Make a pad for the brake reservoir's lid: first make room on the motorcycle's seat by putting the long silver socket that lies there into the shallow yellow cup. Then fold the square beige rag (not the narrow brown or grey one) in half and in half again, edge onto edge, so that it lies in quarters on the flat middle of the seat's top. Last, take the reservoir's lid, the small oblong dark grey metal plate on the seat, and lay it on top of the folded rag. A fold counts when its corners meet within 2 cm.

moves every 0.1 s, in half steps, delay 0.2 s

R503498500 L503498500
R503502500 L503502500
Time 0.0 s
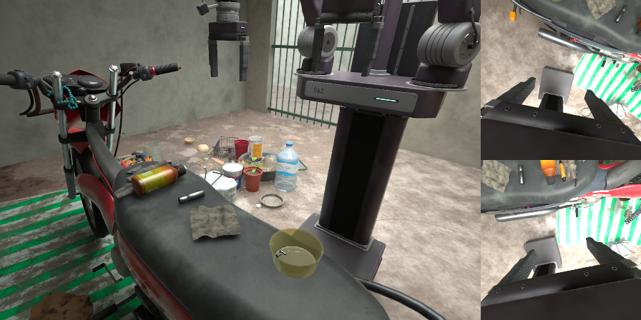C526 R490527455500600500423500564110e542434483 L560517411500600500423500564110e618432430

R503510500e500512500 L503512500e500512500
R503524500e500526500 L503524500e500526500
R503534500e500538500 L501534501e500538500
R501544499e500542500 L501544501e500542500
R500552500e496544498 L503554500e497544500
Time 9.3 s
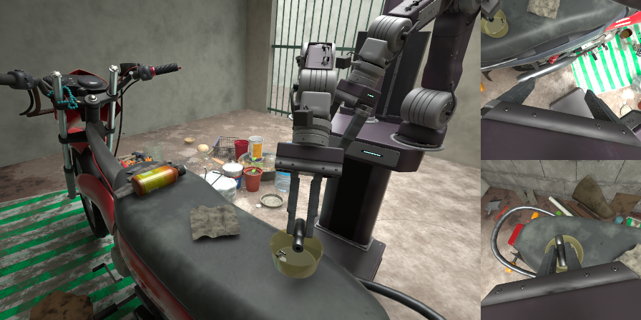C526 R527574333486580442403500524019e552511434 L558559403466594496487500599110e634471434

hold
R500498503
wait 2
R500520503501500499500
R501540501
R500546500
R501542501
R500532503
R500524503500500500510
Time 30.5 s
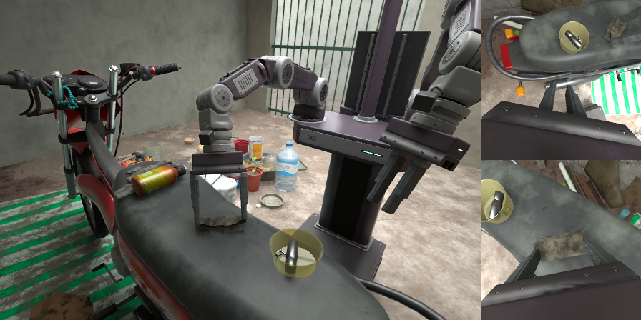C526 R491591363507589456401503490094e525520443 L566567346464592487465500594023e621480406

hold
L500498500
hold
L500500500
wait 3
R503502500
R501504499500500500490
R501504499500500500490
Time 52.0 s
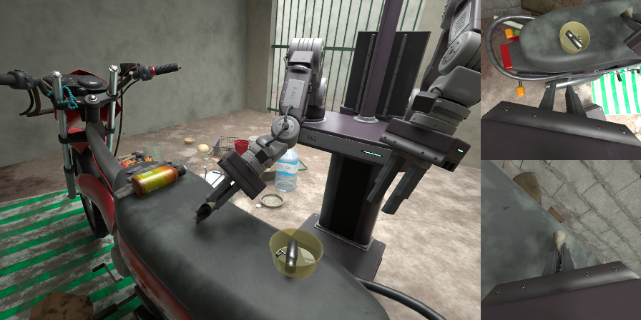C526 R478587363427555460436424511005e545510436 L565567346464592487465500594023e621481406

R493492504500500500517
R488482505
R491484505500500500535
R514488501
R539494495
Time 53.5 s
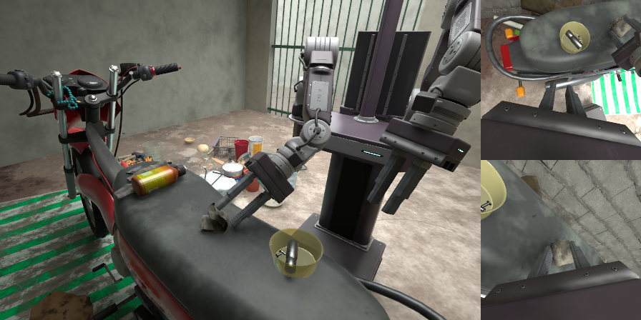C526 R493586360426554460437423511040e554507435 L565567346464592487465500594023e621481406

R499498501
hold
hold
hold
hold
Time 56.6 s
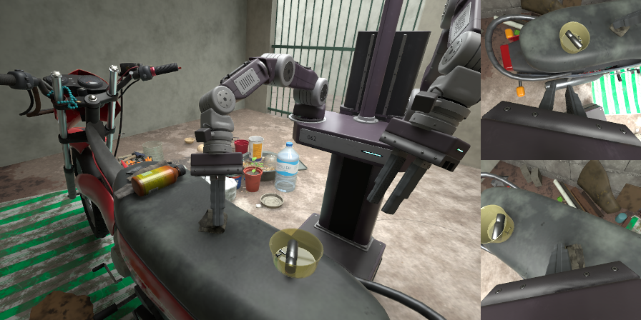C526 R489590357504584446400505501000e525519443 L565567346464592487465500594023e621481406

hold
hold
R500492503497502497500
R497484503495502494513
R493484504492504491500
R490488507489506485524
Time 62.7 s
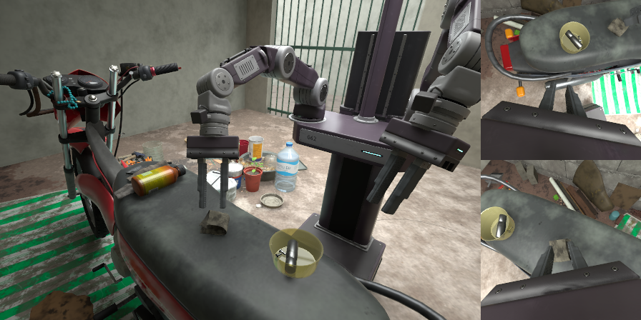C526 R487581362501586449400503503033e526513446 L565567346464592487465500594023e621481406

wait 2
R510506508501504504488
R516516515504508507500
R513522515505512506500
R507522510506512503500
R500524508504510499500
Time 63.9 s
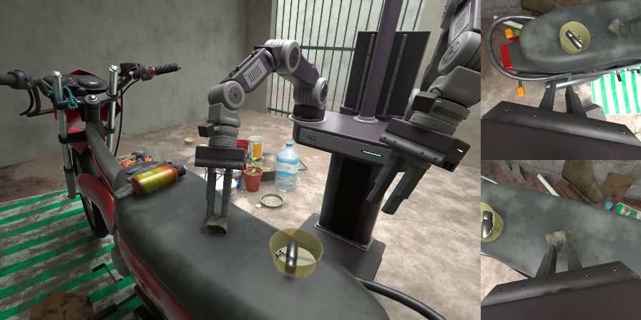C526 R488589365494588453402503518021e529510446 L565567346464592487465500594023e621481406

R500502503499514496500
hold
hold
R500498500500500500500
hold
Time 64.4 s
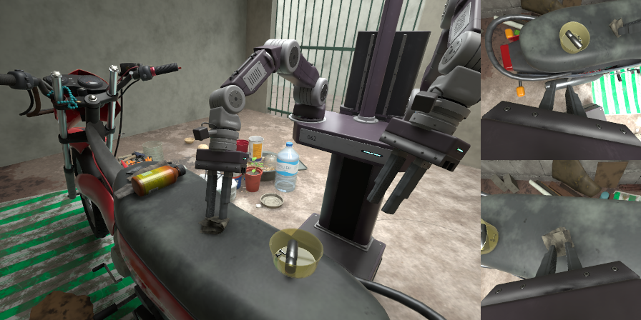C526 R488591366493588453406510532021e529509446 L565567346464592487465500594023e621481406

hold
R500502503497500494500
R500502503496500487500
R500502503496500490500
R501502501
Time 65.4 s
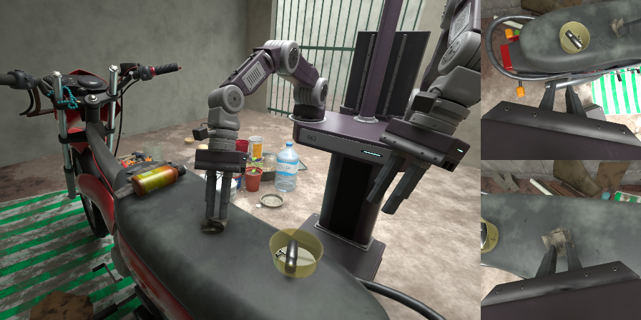C526 R488591365493588453405508529021e529510446 L565567346464592487465500594023e621481406

R501498499500476503500
R501500499500486500500
R501498501500494500500
R501498501
hold
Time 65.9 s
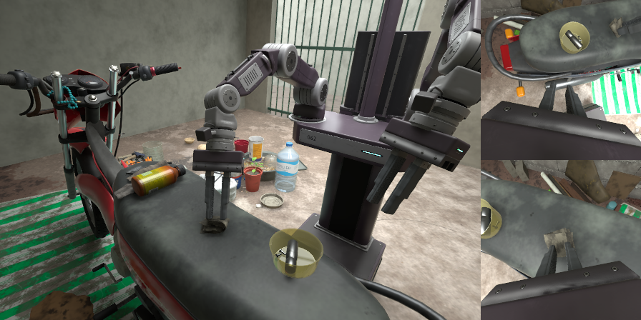C526 R488591365497588453401503512021e527512445 L565567346464592487465500594023e621481406

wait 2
R501482499500502500500
R502464496499504501500
R505460490497508500500
R505466485497512500500
R503480489497510500500
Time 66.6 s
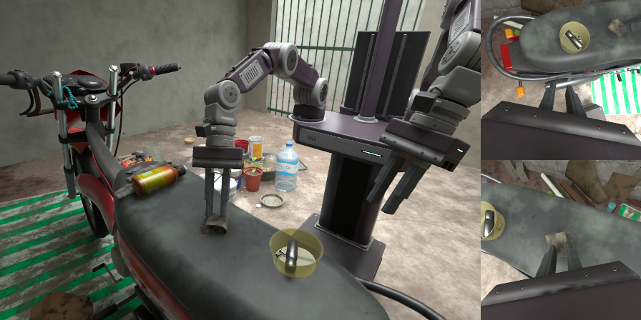C526 R488587364496588452401503513021e528511446 L565567346464592487465500594023e621481406

hold
R501496501
hold
R503498500500500500479
R516502497500496500500
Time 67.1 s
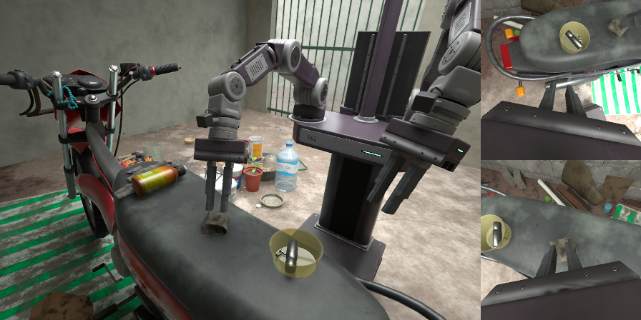C526 R489583362494587451402504519021e530509445 L565567346464592487465500594023e621481406

R527506494500492500500
R526512496
R516518497500498500500
R506520497
R500520500
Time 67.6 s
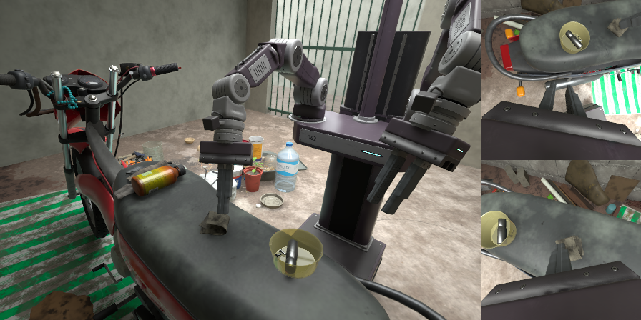C526 R493585360495587451401504516000e531509445 L565567346464592487465500594023e621481406

R497516500
R497514503
R499512501
R500510503
hold
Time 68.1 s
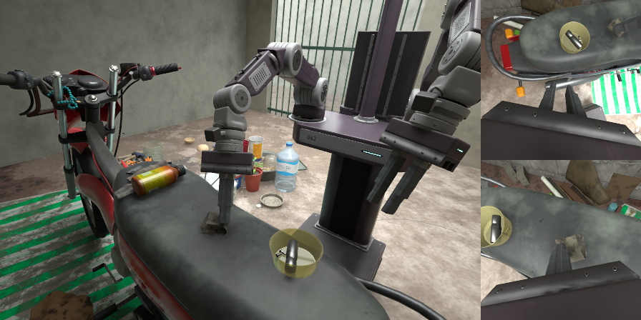C526 R493590360496587451401504515000e530512443 L565567346464592487465500594023e621481406

R501498501
R501488499
R502478493
R504476483
R506486476
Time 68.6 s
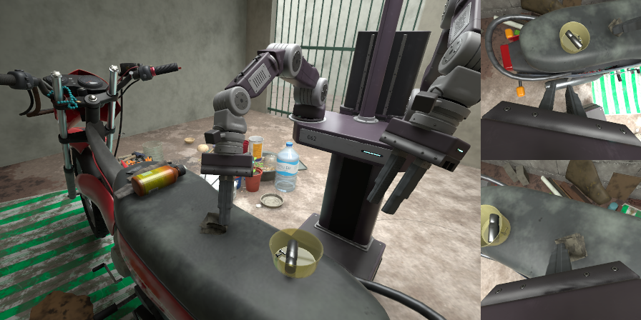C526 R493590359496587451401504515000e530512443 L565567346464592487465500594023e621481406

R501502480
R498514489
R496516496
R499514501
R500506503
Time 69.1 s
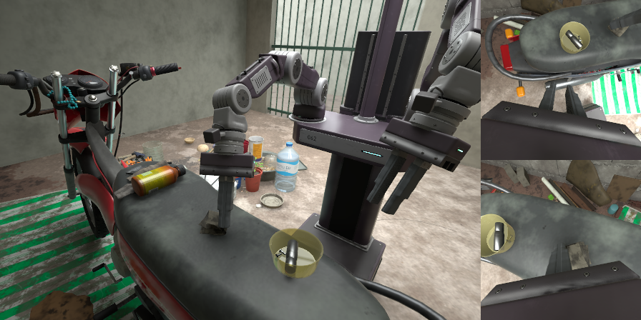C526 R493589355496587451401504515000e530517440 L565567346464592487465500594023e621481406

hold
hold
hold
hold
R497470506
R489440512500500500540
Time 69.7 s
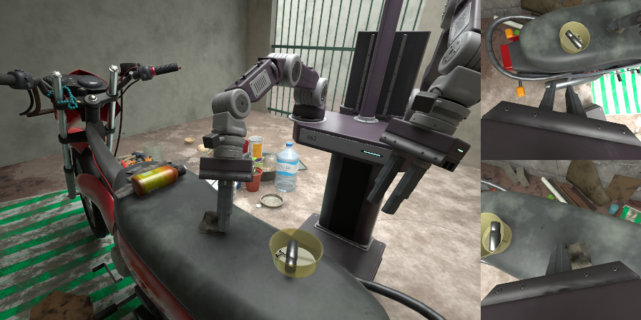C526 R493591355496587451401504515000e530518440 L565567346464592487465500594023e621481406

R471430531496502501540
R455440551493504501540
R440458568492506500500
R432476574490508501500
R428486576490510501500
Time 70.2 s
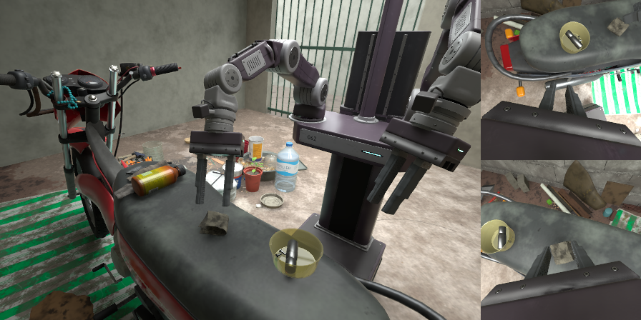C526 R485577362494585448402504517047e529509446 L566567346464592487465500594023e621481406

R428486576490510501500
R428486576489508502500
R428488576489508502500
R428490576490510501500
R428494576490510501500
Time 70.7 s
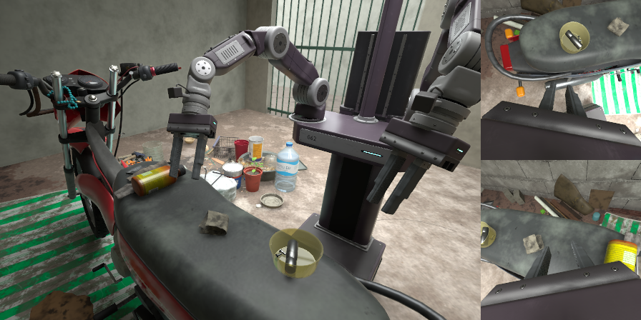C526 R465573382489579440403505524047e522501460 L565567346464592487465500594023e621481406

R429496577490508501500
R429498577490508501500 L501498501
R428498576489510502500
R428498576489510502500
R430504574489508502500
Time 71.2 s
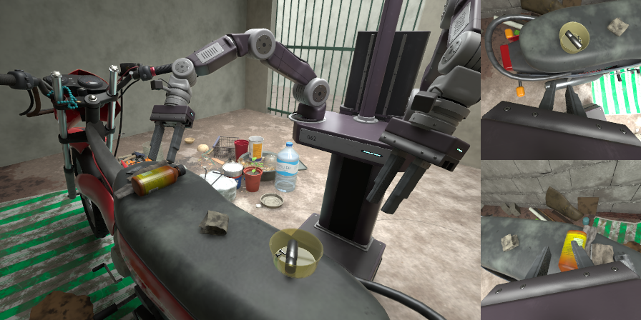C526 R444572405483572433406508533047e512503474 L565567346464592487465500594023e621481406

R430514574489508502500
R431528570489510502500
R437538565490510501500
R449536554491508502500
R464530541493506501500
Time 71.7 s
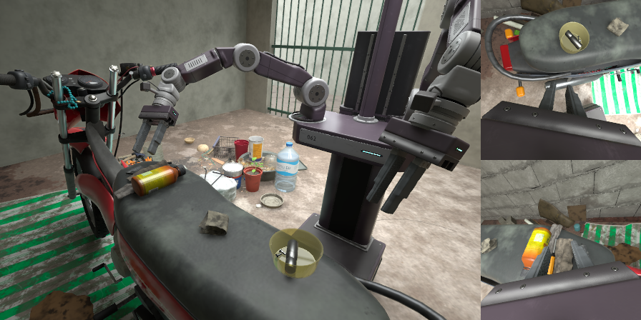C526 R427577422477565428408510538047e503513483 L565567346464592487465500594023e621481406

R480516523496504501500
hold
hold
hold
hold
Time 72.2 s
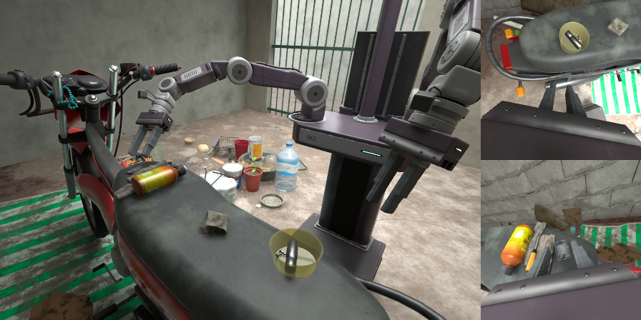C526 R420583430474562426409512541047e498524488 L565567346464592487465500594023e621481406

hold
R503498497
hold
R504496499
hold
hold
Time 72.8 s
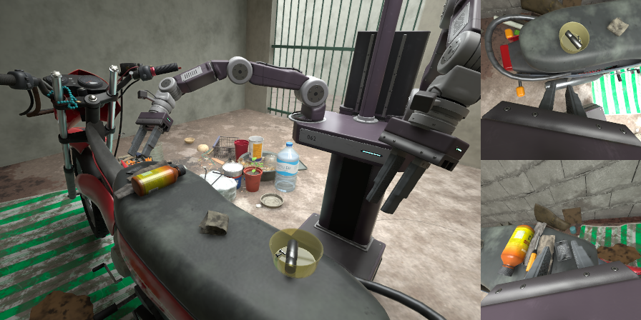C526 R420583429474562426410511541047e498524488 L565567346464592487465500594023e621481406

R502520496
R498540491501502499500
R496542493
R499532496
R501516499
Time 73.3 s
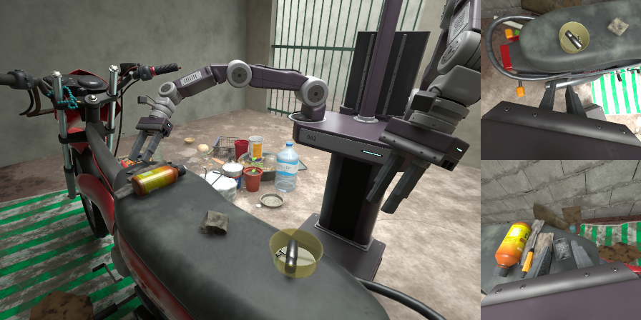C526 R419588428474563426410512542047e498527487 L565567346464592487465500594023e621481406

hold
R503502500501500501460
R503502500501500501460
R503502500501500501460
R499504501501500501490
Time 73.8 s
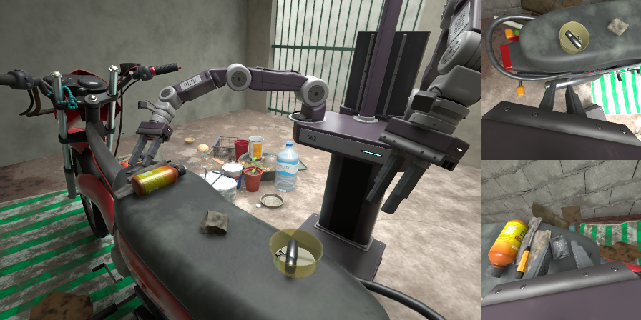C526 R419591427474562426410512542037e497529487 L565567346464592487465500594023e621481406

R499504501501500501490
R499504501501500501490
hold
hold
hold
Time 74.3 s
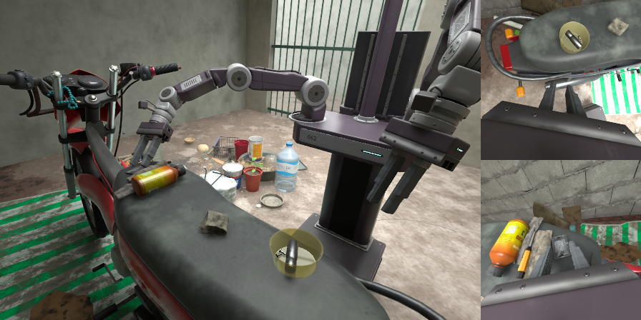C526 R419591427474562426410512541037e497530487 L565567346464592487465500594023e620481406

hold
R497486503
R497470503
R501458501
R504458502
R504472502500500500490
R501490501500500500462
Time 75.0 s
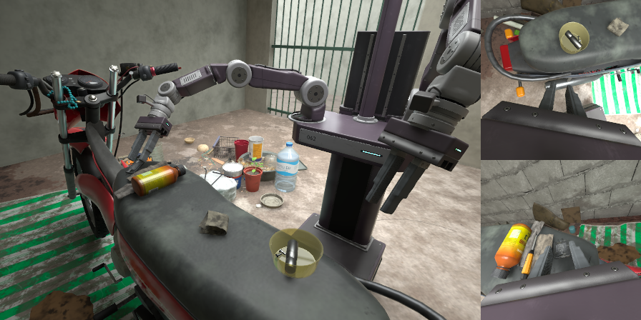C526 R419585428474563427410511542038e498526487 L565567346464593487465500594023e621481406

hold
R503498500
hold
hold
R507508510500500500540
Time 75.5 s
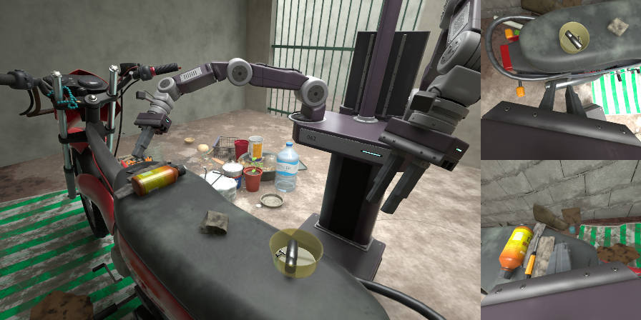C526 R419583428474563427410511542000e498525487 L565567346464592487465500594023e621481406

R510520520500502500540
R511524525500502500540
R510522520500502500518
R508512512
R504502504
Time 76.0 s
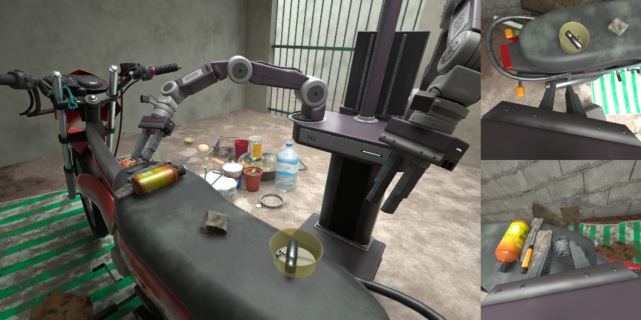C526 R420587432473563427410511543046e498523488 L565567346464592487465500594023e621481406

hold
hold
R500508500
R499516499
R499514493
R498504489
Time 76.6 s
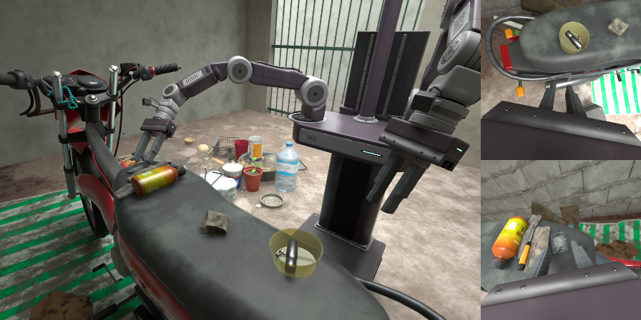C526 R420591432473563427410511543046e498525489 L565567346464592487465500594023e621481406

R497500484
R495498483
R495496483
R496498487
hold
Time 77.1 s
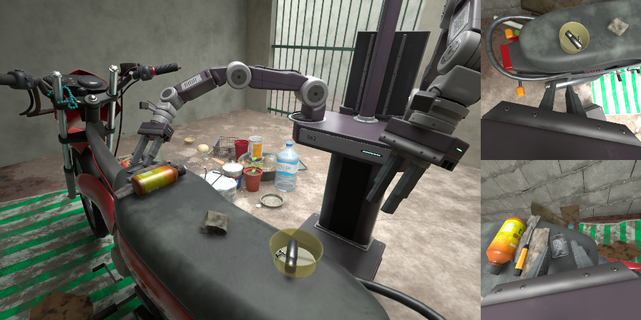C526 R419592429473563427410511543046e497529487 L565567346464592487465500594023e621481406

hold
hold
R503498500499500501460
R503498500499500501460
R501498501500500500460
R503498500500500500490
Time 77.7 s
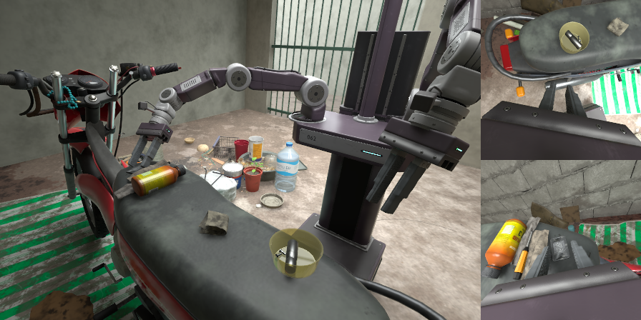C526 R418592428472562427410511543039e497529486 L565567346464592487465500594023e621481406

R503498500500500500490
R503498500500500500490
hold
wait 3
R503478500
R503460500
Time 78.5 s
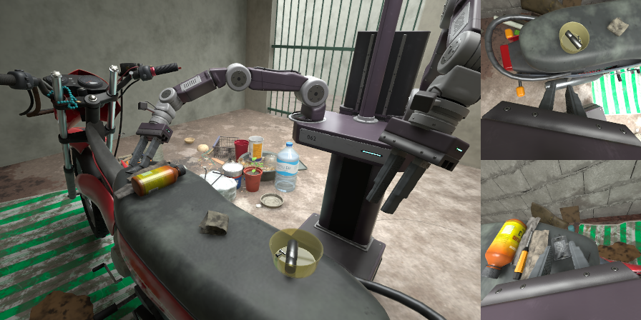C526 R418592428472562427410511543037e497529487 L565567346464592487465500594023e621481406

R503452500
R503456500
R503470500
hold
hold
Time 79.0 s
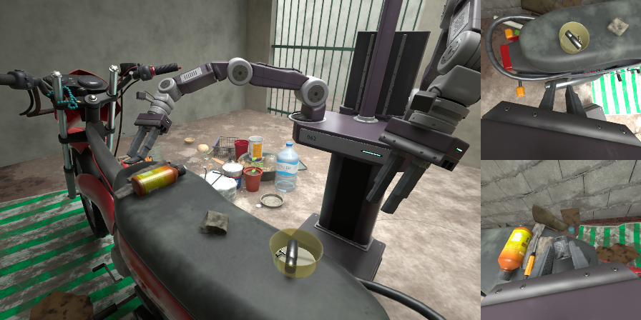C526 R418582428473562427410511543037e498524487 L565567346464592487465500594023e621481406

hold
R516476485500498500500
R534458469500494500500
R555452453500490503500
R567456443500488503500
R573468434501488501500
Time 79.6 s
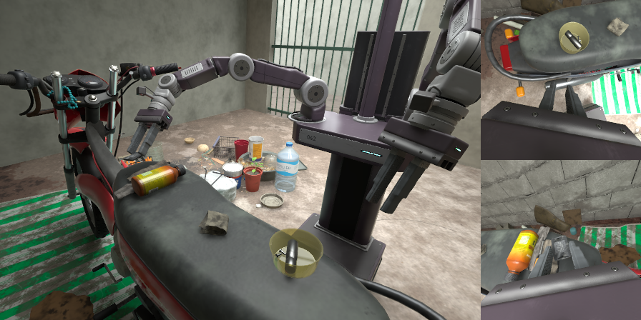C526 R421578424474562426410511541037e500519485 L565567346464593487465500594023e621481406

R576482432501488501500
R579488432500488503500
R579492432499488501500
R579494432500488500500
R576498432501488501500
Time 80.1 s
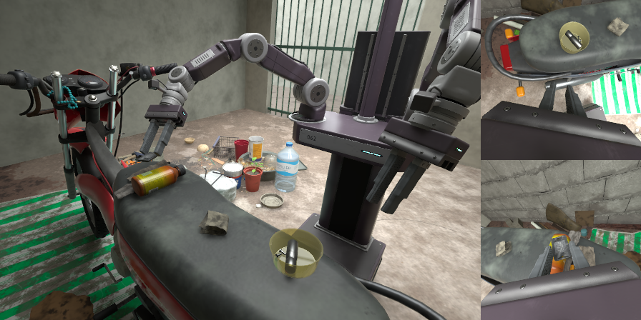C526 R442571405480562424405508531037e512502476 L565567346464593487465500594023e621481406

R576502432500488503500
R576504432500488503500
R577506433500488503500
R577506433499488501500
R574510433499488501500
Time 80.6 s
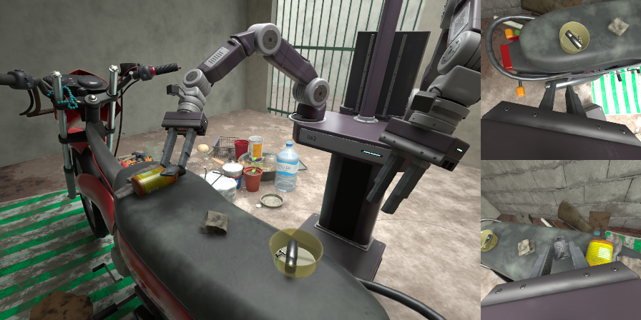C526 R462572386487562423402506521037e520498467 L565567346464592487465500594023e621481406

R573516434500488503500
R573524437501490501500
R571528439501490501500
R559524449499490501500
R544518463499492501500
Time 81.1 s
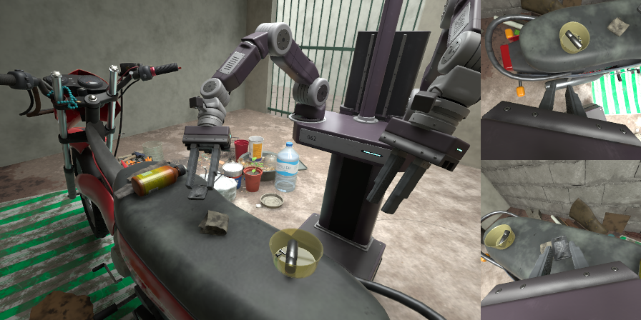C526 R480576370493562422401504512037e525499459 L565567346464592487465500594023e621481406

R524508481
hold
hold
hold
R501498501
